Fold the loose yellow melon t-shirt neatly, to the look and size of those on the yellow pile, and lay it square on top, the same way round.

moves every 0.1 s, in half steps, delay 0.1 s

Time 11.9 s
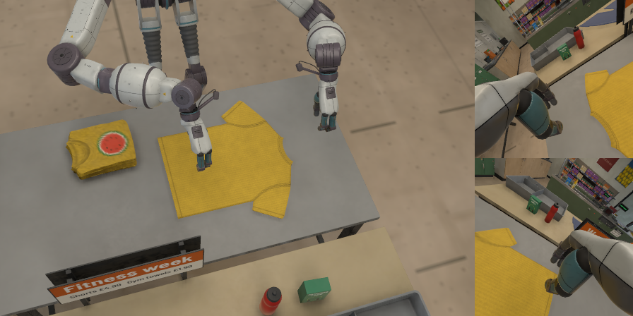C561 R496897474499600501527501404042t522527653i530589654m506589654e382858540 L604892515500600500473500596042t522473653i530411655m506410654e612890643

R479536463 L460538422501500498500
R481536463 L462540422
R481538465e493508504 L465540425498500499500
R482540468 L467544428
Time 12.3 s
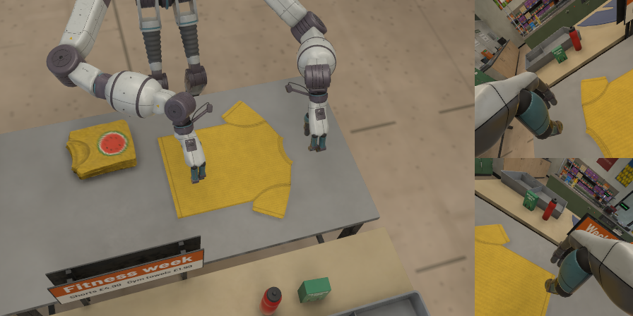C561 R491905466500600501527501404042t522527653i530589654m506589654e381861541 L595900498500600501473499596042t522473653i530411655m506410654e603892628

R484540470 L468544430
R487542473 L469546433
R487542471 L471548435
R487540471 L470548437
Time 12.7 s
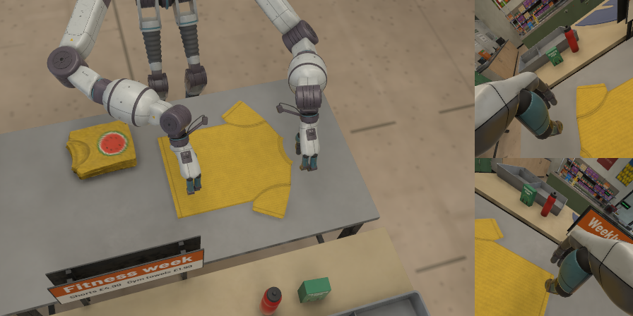C561 R488914460500600501527501404042t522527653i530589654m506589654e380864542 L588909483500600501473499596042t522473653i530411655m506410654e593894616

R488540476 L474550440
R490538478 L475548443
R490536478e504508501 L478546446
R492538479e504508501 L480546448
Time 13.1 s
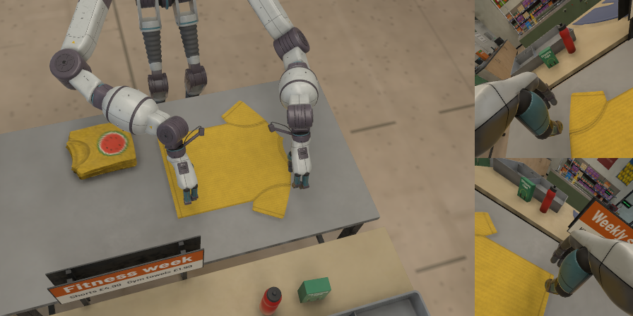C561 R485923454500600501527500404042t522527653i530589654m506589654e381868543 L582919470500600501473499596042t522473653i530411655m506410654e584894606

R492538479 L481546451
R493536481 L480544455
R490532483 L481542457
R492530483 L483540460
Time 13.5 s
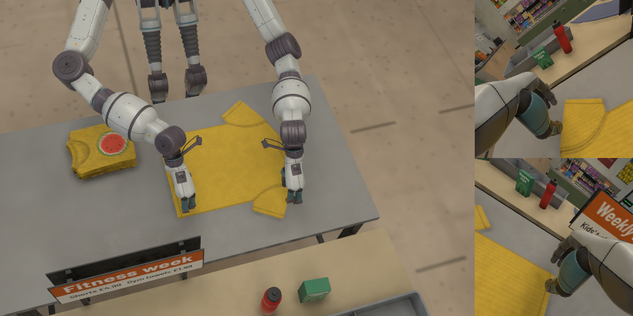C561 R484931450500600501527500404042t522527653i530589654m506589654e383870543 L577928459500600501473499596042t522473653i530411655m506410654e575893598

R494528484 L486536463
R496526486 L487534465
R495526488 L489534468
R495522488 L489528472
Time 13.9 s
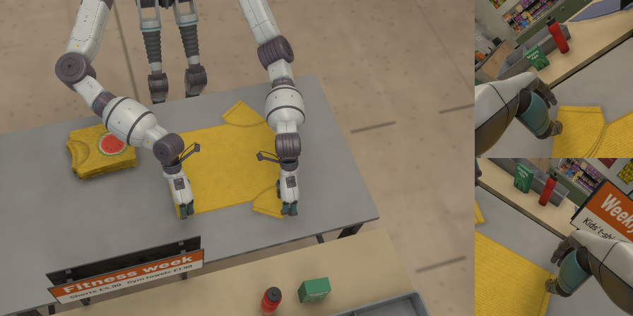C561 R482937447500600500527500404042t522527653i530589654m506589654e384873544 L573936451500600501473499596042t522473653i530411655m506410654e567890591

R496514493 L494518484
hold
hold
hold
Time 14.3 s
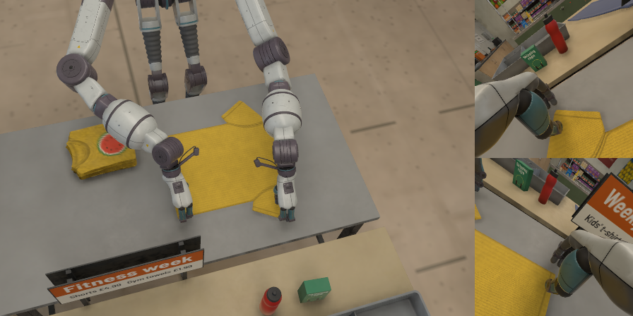C561 R482939446500600500527500404042t522527653i530589654m506589654e385874544 L572939448500600500473500596042t522473653i530411655m506410654e562888587

hold
hold
hold
L501502498
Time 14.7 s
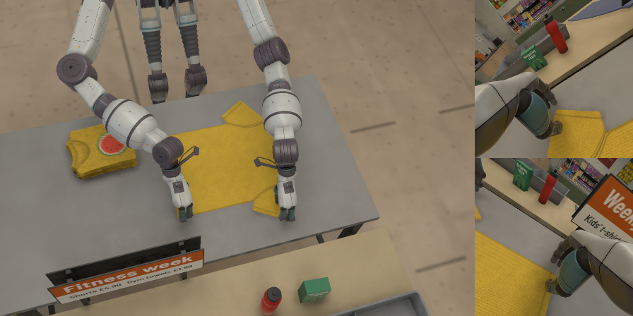C561 R482939446500600500527500404042t522527653i530589654m506589654e385874544 L572939448500600500473500596042t522473653i530411655m506410654e563888588

hold
hold
R499500498
hold
R500502500 L499502502
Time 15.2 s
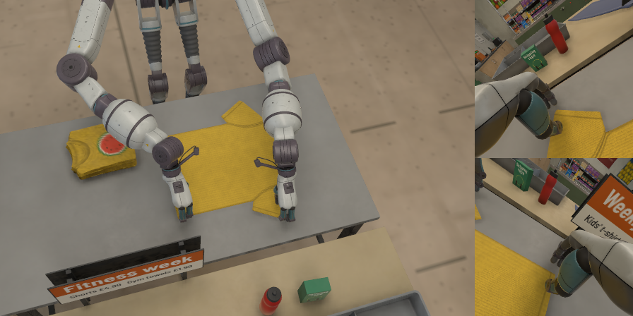C561 R481939446500600500527500404042t522527653i530589654m506589654e385874544 L572939447500600500473500596042t522473653i530411655m506410654e562888587

R499506504 L499506504
R498510506 L499510504
R498514506 L497514503
R498514508e496500501 L496514505
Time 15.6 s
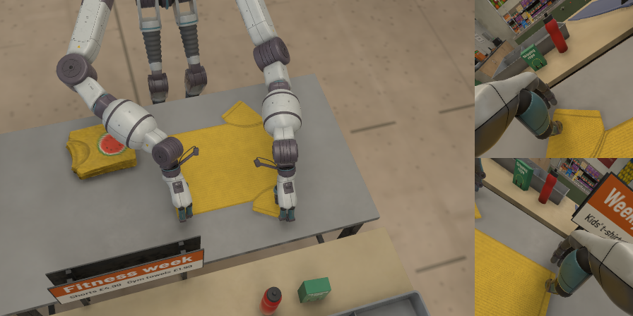C561 R481940446500600500527500404042t522527653i530589654m506589654e385875544 L572940448500600500473500596042t522473653i530411655m506410654e562889588

R498516508500498500500 L498516506
R498512506 L499512504
R500514506 L499510504
R499508504 L498506501
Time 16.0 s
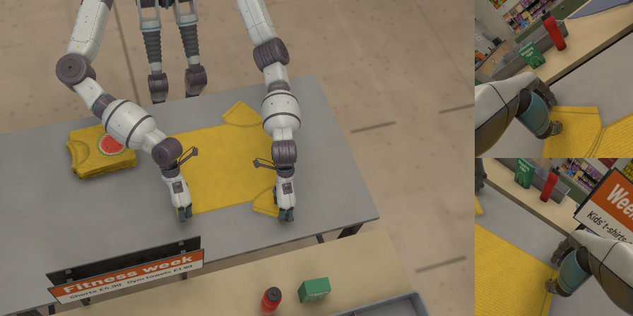C561 R481943447500600500528500404042t522527653i530589654m506589654e384875545 L572943449500600500473500596042t522473653i530411655m506410654e562891589

L499504502
hold
hold
hold
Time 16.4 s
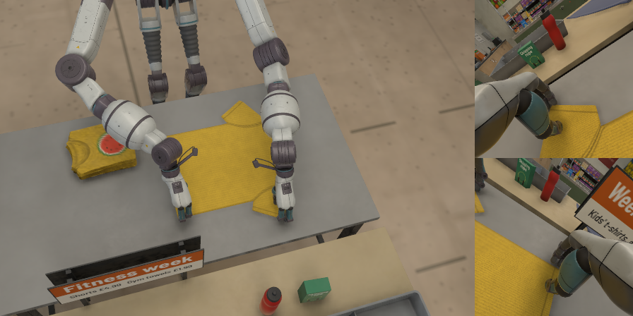C561 R481944448500600500528500404042t522527653i530589654m506589654e384876545 L572944449500600500473500596042t522473653i530411655m506410654e562891590

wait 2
R500504500 L500502500
R500506500 L500506500
R500508500 L500508500
R500506500 L500508500
R500506500 L500508500
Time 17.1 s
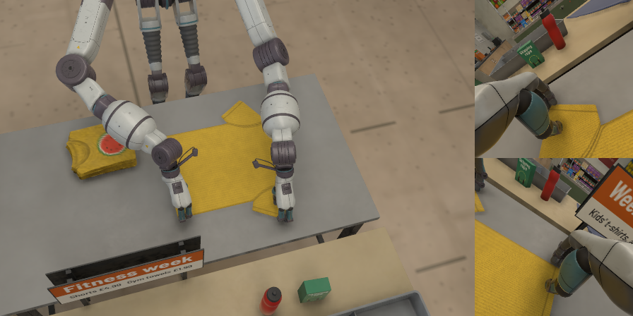C561 R481945448500600500528500404042t522527653i530589654m506589654e384876545 L572945449500600500473500596042t521473653i530411655m506411654e562891589

R500506500
R500508500 L500508500
R501508498
R501508498 L500510500
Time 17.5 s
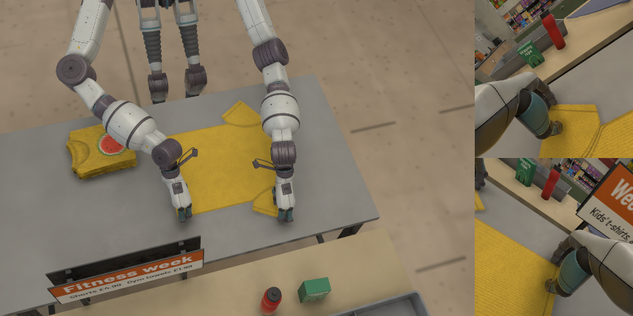C561 R481947448500600500528500404042t522527653i530589654m506589654e384877545 L572945449500600500473500596042t521473653i530411655m506411654e562891589

R501508498
R501508498
Li501500500
Lt500501501
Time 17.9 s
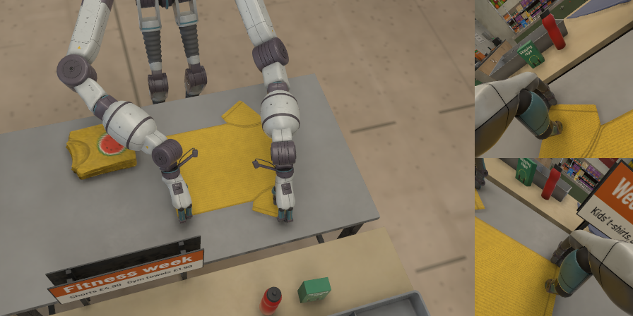C561 R481947448500600500528500404042t521527653i530589654m506589654e385877545 L571945449500600500473500596042t521473653i530411655m506411654e562891589

hold
Lm499500501
hold
Li499500500
Rm500501500
R498508499t500501500i500499500m500499500 Lt500497500i500502500m501502500
R498510501t500504500i500496500m500495500 L499510502t500494500i500505500m501506500
R497508503 L498510506
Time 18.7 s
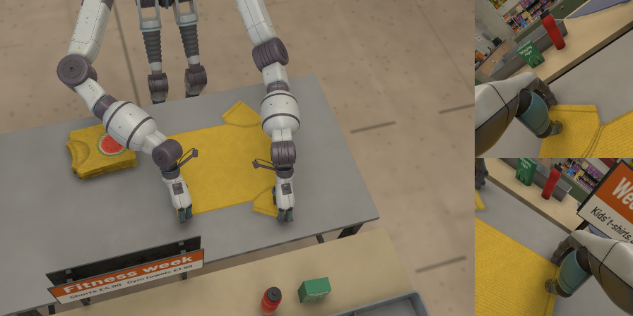C561 R481947448500600500528500404042t521527653i530589654m506589654e385877545 L571945449500600500473500596041t521473654i530411655m505411655e562891589

R499508504t500504500i500496500m500495500 L500510506t501493500i500505500m500506500
R499510504t500504500i500495500m500495500 L501510504t501494500i500505500m500506500
R499510504m500495500 L501512504t501494500i500505500m500505500
R496510505t500503500i500495500m500495500 L500512506t500494500i500505500m500506500
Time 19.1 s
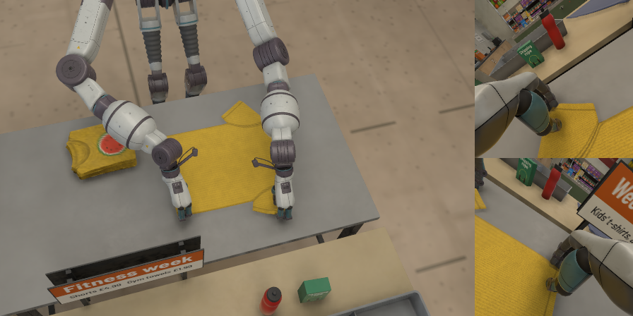C561 R480947449500600500528500404032t521531653i530584654m506583654e384878546 L571945451500600500473500596028t521467654i530418655m506419655e563892590

R496510505t500503500i500495500m500495500 L500510506t500493500i500505500m500505500
R498510506t500503500i500495500m500495500 L501510504t500494500i500505500m500505500
R498510506i500495500m500495500 L501510504t501493500i500505500m500506500
R498510506t500502501i500495500m500495500 L500510506t501493499i500506500m500506500
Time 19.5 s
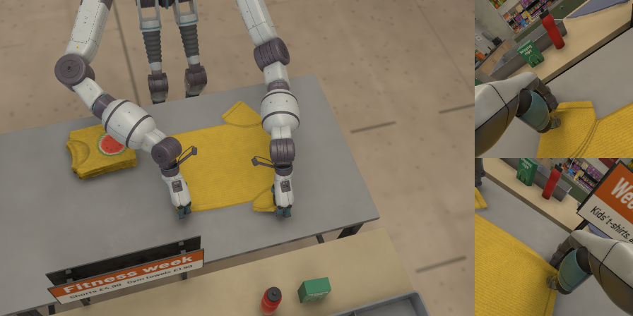C561 R480947451500600500528500404021t521536653i530578655m506576654e382878546 L571945452500600500473500596015t521461654i530424655m506426655e564894592

R496510505t500502501i500495500m500495500 L500510506t501493499i500506500m500506500
R496510505t500502501i500495500m500495500 L499512504t500493500i500506500m500506500
R496510505t500503501i500495500m500495500 L499510504t500495500i500506500m500506500
R496512505t500503500i500495500m500495500 L498510506t500494500i500506500m500506500
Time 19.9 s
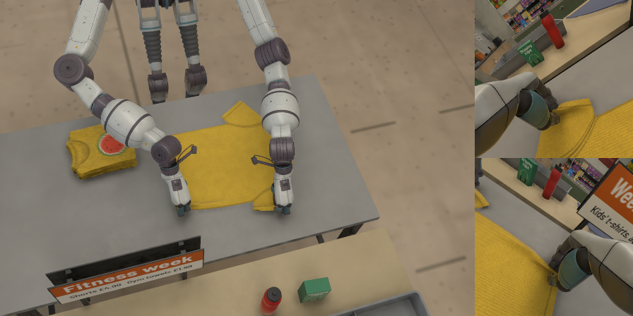C561 R480947452500600500528500404010t521541653i530572655m506570654e381878546 L570945453500600500473500596002t521454654i530430655m506433655e564895593

Rt500503500i500494500m500495500 Lt500492499i500508499m500505499
Rt500504500i500494500m500495500 Lt501491497i500507497
R500510500i500494499m500495500 Lt503476492i499516494m501508496
Rt500504500i500494499m500496500 Lt504464485i498525489m501513493
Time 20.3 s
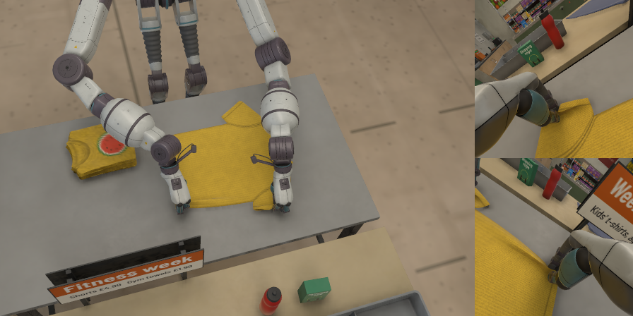C561 R479947453500600500528500404000t521545653i530566655m506564655e381878547 L570945454500600499473500596000t521453655i530433656m506436656e565896594

Rt500501500i500496499m500499500 Lt505460482i498528487m501514492
Rt501514495i499488495m500495497 L502512499
Rt503528489i499480491m501491494
Rt504536484i498474488m501487493
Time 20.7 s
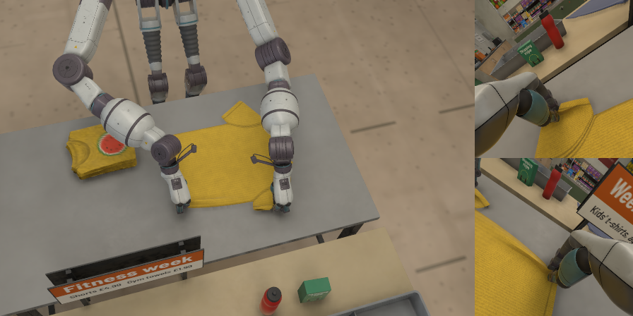C561 R480947453500600500528500404000t521545653i530564655m506563655e381878547 L570945454500600500473500596000t521451654i530433656m505437655e565896594

R499510498i499474488m501488494
hold
hold
hold
R498502499498502501500 L503492503499500498500
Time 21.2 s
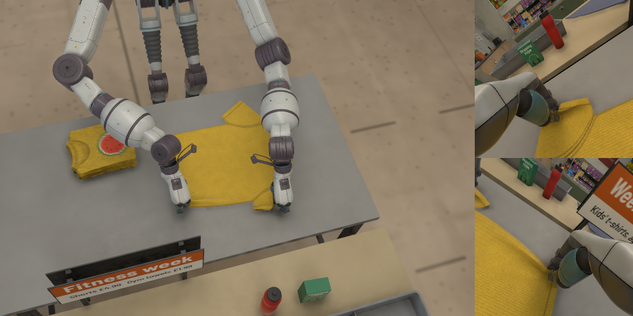C561 R479947453500600500528500404000t521546653i531563655m506561654e381878547 L570945454500600500473500596000t521451654i530433656m505437655e565896594

R496492501494502500500 L503472505495500496500
R498486501492500498500 L502460507493500496500
R496484505492500498500 L497456512494500498500
R498484508494500498500 L493460517494500498500
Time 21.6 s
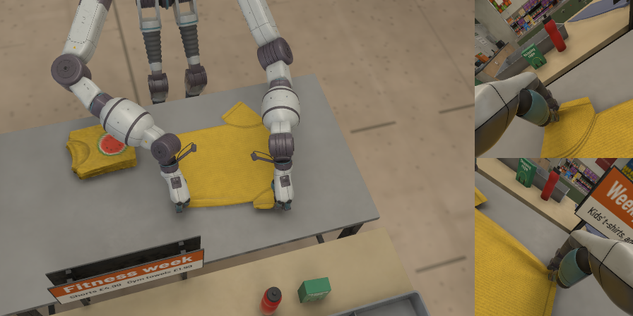C561 R479946452500600497527497404000t521547653i531563655m506561654e378878547 L571940455502600497473504596000t520451654i530433656m505437655e568897596

R496486505494500498500 L494462519494500498500
R498488506492500498500 L496466522494500498500
R498488508492500498500 L493466523492500498500
R497488512492500498500 L492470529494500498500
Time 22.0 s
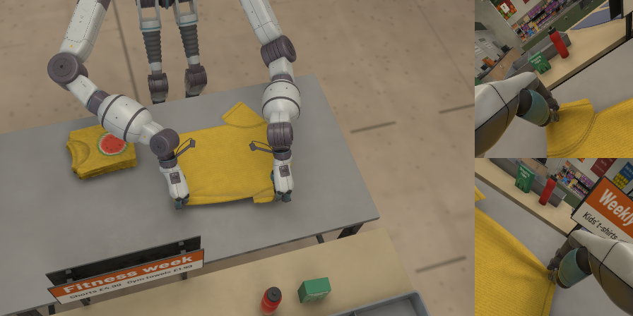C561 R479942454502600491527491404000t521547653i531563655m506561654e375878548 L569931458503600491473509596000t520451654i530433656m505437655e572900601

R497488512494500498500 L489468532494500498500
R497492512494500498500 L490470535494500498500
R497492512492500498500 L489476537494500498500
R496494513492500498500 L489478537494500498500e524512534
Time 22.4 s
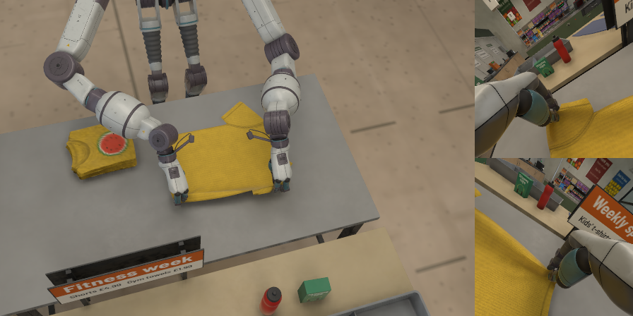C561 R478939456503599486527486405000t521547653i531563655m506561654e372879550 L567924465505599486473515595000t520451654i530433656m505437655e576904608

R496492513494500498500 L488480540494500498500
R496492513494500498500 L488482542494500498500
R496496513494500498500 L488488542494500498500
R498498508e489498503 L491492524
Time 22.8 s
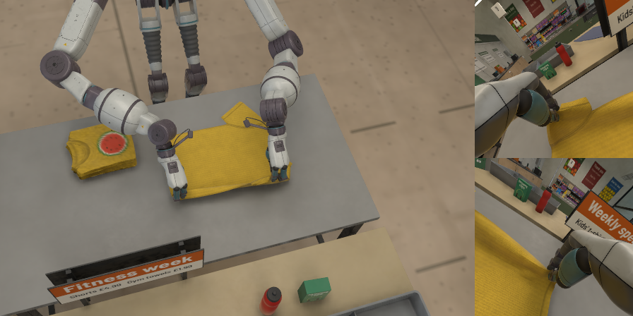C561 R478938458505598481527481406000t521547653i531563655m506561654e368880552 L565920474507598481473520594000t520451654i530433656m505437655e581907615

R499500504t505535485e496494501 L498498508
R500502500500500500500e498496499
hold
Ri497475488
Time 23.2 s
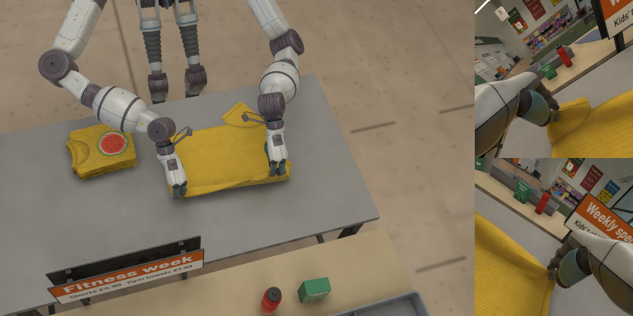C561 R477937459505598479527479406000t521547653i531563655m506561654e367879552 L564918477507598479473522594000t520451654i530433656m505437655e582908618

Rt505535484 L500498500
hold
hold
L500500500
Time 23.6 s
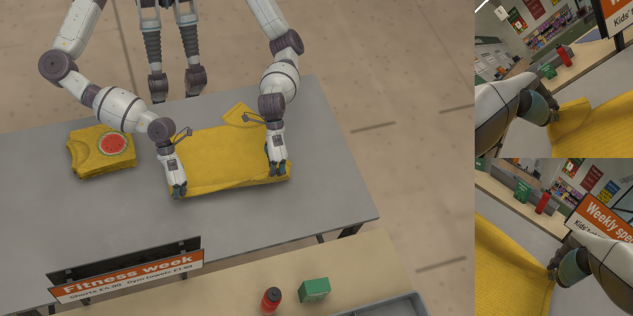C561 R477937460505598479527479406000t521547653i531563655m506561654e367879552 L564918477507598480473521594000t520451654i530433656m505437655e582908618

hold
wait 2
R498498501498500499500 L497498512498502499500
R496496505494500498500 L494494521494502500500
R495494509492500498500 L494492529492500500500
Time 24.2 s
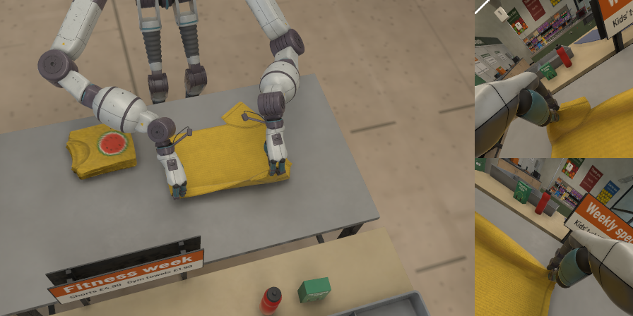C561 R477937460506597478527478406000t521547653i531563655m506561654e366879552 L564918478507597479474523594000t520451654i530433656m505437655e582909619

R497492512492500498500 L491492533492500498500
R497492512493500496500 L489492537492500498500
R494492513491500495500 L488496540490500499500
R494494515490500497500 L487496544490500499500
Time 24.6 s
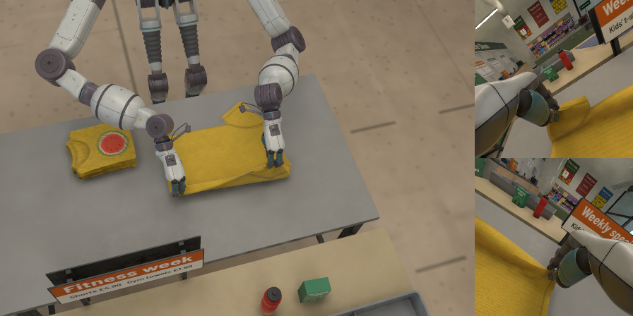C561 R476935462508596473526472408000t521547653i531562655m506561654e363881554 L562916485508596472474529592000t520451654i530433656m505437655e585912626

R494494515490500497500 L487500546490500497500e515518550
R494496515488500497500 L486504548488500497500e516518554
R493498517488500497500 L486512550488502497500
R493504519488500497500 L485518552490502497500
